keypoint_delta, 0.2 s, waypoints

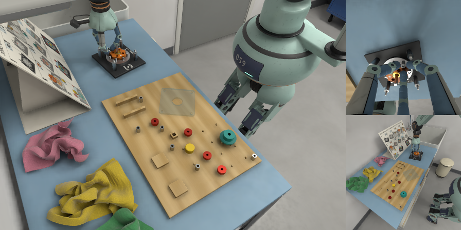R -204 552 758, 0 100 0, 5 0 100, 16, tips 0 -16 146, 14 8 146, -14 8 146. Base. Camera 606, 4 77 64, 100 -6 0

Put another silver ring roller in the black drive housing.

R501482499499500496499500505t500498500i502502500m498501500
